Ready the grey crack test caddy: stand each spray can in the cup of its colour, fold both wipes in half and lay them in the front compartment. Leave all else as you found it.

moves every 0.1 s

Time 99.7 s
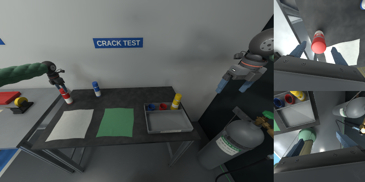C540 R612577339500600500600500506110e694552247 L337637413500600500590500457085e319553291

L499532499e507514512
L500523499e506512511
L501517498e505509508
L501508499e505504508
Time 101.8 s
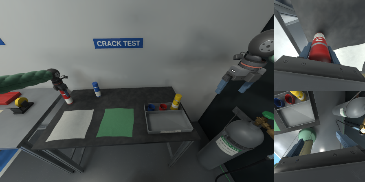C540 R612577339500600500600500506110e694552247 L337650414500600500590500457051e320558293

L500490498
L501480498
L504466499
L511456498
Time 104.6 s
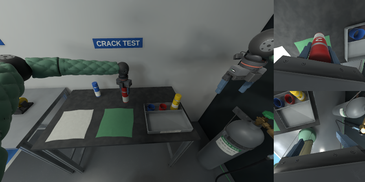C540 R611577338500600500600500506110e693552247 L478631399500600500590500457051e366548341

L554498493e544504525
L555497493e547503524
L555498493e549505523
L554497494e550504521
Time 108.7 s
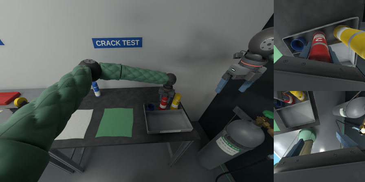C540 R610576338500600500600500506110e692552248 L556648391500600501590500457051e436560361

hold
hold
hold
hold
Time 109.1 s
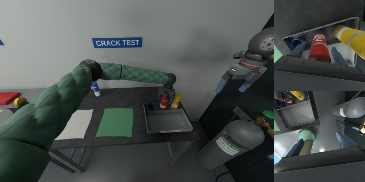C540 R610577338500600500600500506110e692552248 L556648391500600500590500457085e436560361

hold
L499497499
L499490499
L499481499
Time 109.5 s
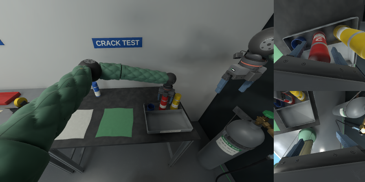C540 R610577338500600500600500506110e692552248 L556647391500600500590500457085e436560361

L499469498e502487500
L498458499e503479500
L495452500e501478500
L490451501e494478499
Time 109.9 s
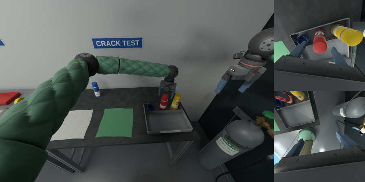C540 R610577338500600500600500506110e692552248 L555634391500600500590500457085e434551361

L475462506e484485499
L460475511e472492498
L451490513e466499497
L448498514e462502495
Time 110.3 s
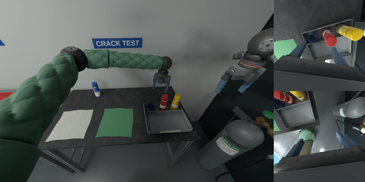C540 R610577338500600500600500506110e692552248 L541620395500600500590500457085e420545360

L447500515e463502494
L449501514e465504493
L450500513e465505492
L449501513e468506492
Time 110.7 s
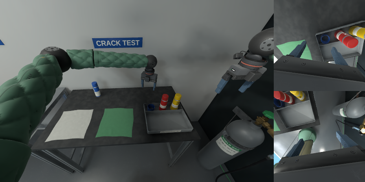C540 R611577338500600500600500506110e693552247 L519621402500600500590499457085e402544356

L447501514e466506490
L447502514e470504490
L447501514
L448501514
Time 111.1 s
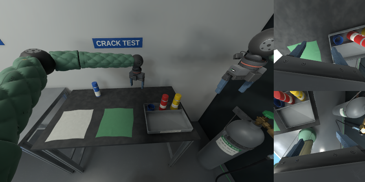C540 R611577338500600500600500506110e693552247 L497622409500600500590500457085e385545350

L447501514
L447501514e473504487
L449501514e477501488
L449500514e478504488
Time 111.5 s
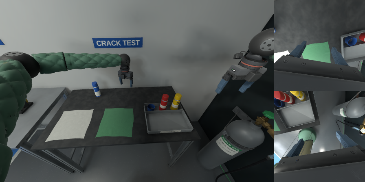C540 R611577338500600500600500506110e693552247 L474623415500600500590500457085e371546344

L449500513e479506488
L448501514e479506487
L447501515e481506488
Re499499506 L449501514e484505489
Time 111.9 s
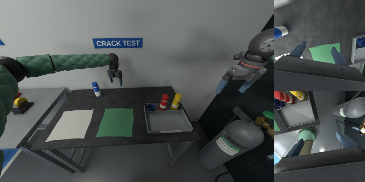C540 R611578338500600500600500506110e693552247 L452625422500600500590499457085e360548337

L449501513e486505490
L448502514e487505490
L447500515e489505492
L447501514e489506491
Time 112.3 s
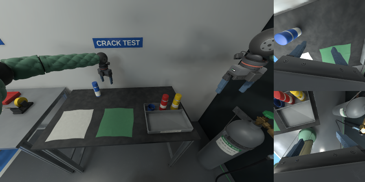C540 R612577338500600500600500506110e693552247 L430625429500600499590499457085e352548330

L447501514e492506494
L448502513e493507494
L452500513e496506497
L458502510e499507500
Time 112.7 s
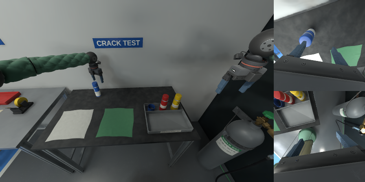C540 R612577338500600500600500506110e694552247 L409626435500600499590499457085e347550326

L467499509e501504501
L478500505e503505503
L488499502
hold
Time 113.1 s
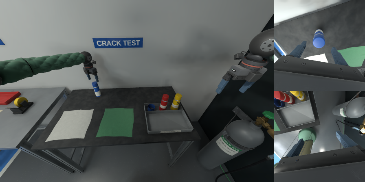C540 R612577338500600500600500506110e694552247 L399626438500600499590500457085e345550324

hold
hold
L499506499
L499516499
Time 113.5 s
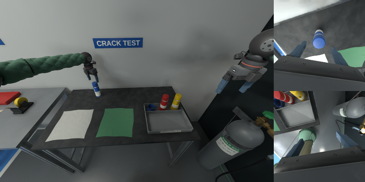C540 R612577338500600500600500506110e694552247 L399627438500600500590500457085e345551324

L499527499
L499534500e510516509
L499536500
L499531499501501500500
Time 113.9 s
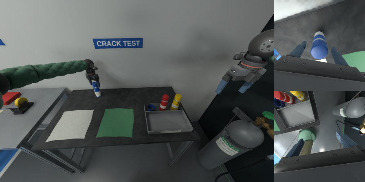C540 R612578338500600500600500506110e694552247 L399644438500600499590500457085e346557326

L500524498
L499515499
L499508499
hold
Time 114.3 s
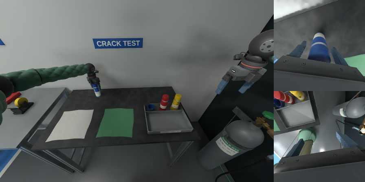C540 R612578338500600500600500506110e694552246 L399650438500600500590500457085e347561326

hold
L499498498500499500460
L499499498500499500460
L499499499500500500460
L499499499500500500460
